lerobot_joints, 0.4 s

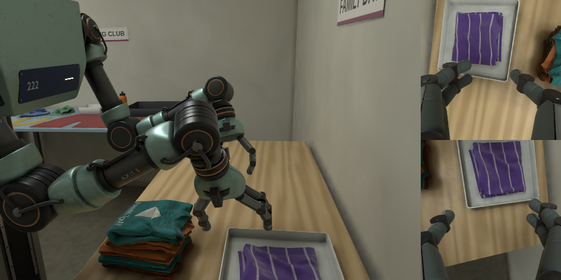R joints 20 -2 99 21 -104 11, 556 -136 231, 22 39 -90, 97 -9 20, 106, tips 0 -62 146, 12 61 147, -12 61 147. L joints 18 -3 102 21 -105 12, 539 129 231, 22 -40 -89, -97 -9 -20, 55, tips 0 37 146, 12 -35 147, -12 -35 147. Torso joints 856. Base. Camera 598 -707 565, -14 95 -28, 99 14 -3
{"right_j1.pos": 20.5, "right_j2.pos": -2.2, "right_j3.pos": 98.5, "right_j4.pos": 21.1, "right_j5.pos": -103.8, "right_j6.pos": 11.0, "right_grip.pos": 84, "right_thumb_x.pos": 0.0, "right_thumb_y.pos": -62.3, "right_thumb_z.pos": 146.0, "right_index_x.pos": 11.5, "right_index_y.pos": 61.2, "right_index_z.pos": 146.9, "right_middle_x.pos": -11.5, "right_middle_y.pos": 61.0, "right_middle_z.pos": 147.0, "left_j1.pos": 17.6, "left_j2.pos": -3.1, "left_j3.pos": 102.4, "left_j4.pos": 21.1, "left_j5.pos": -104.7, "left_j6.pos": 11.5, "left_grip.pos": 44, "left_thumb_x.pos": 0.0, "left_thumb_y.pos": 36.9, "left_thumb_z.pos": 145.6, "left_index_x.pos": 11.5, "left_index_y.pos": -35.3, "left_index_z.pos": 146.8, "left_middle_x.pos": -11.5, "left_middle_y.pos": -35.0, "left_middle_z.pos": 147.0, "t1.pos": 856.3, "forward.pos": 0.0, "left.pos": 0.0, "turn_left.pos": 0.0}

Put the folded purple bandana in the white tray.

{"right_j1.pos": 17.8, "right_j2.pos": 0.2, "right_j3.pos": 109.6, "right_j4.pos": 24.6, "right_j5.pos": -108.5, "right_j6.pos": 14.9, "right_grip.pos": 91, "right_thumb_x.pos": 0.0, "right_thumb_y.pos": -66.9, "right_thumb_z.pos": 145.7, "right_index_x.pos": 11.5, "right_index_y.pos": 65.2, "right_index_z.pos": 146.6, "right_middle_x.pos": -11.5, "right_middle_y.pos": 65.2, "right_middle_z.pos": 146.8, "left_j1.pos": 16.2, "left_j2.pos": 0.8, "left_j3.pos": 111.7, "left_j4.pos": 26.1, "left_j5.pos": -108.7, "left_j6.pos": 15.8, "left_grip.pos": 57, "left_thumb_x.pos": 0.0, "left_thumb_y.pos": 47.3, "left_thumb_z.pos": 145.6, "left_index_x.pos": 11.5, "left_index_y.pos": -46.3, "left_index_z.pos": 146.9, "left_middle_x.pos": -11.5, "left_middle_y.pos": -46.5, "left_middle_z.pos": 147.1, "t1.pos": 856.3, "forward.pos": 0.1, "left.pos": 0.0, "turn_left.pos": 0.0}
